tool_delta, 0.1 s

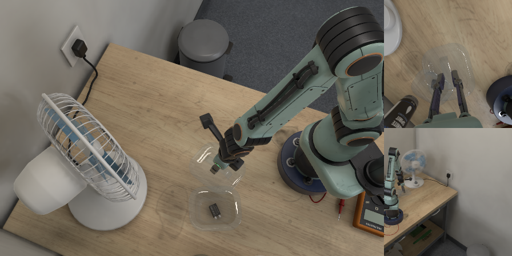R 58 778 224, -12 99 6, 65 4 76, 17. Camera 885, -1 92 38, 100 1 0

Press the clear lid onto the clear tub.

R465453495510507446485
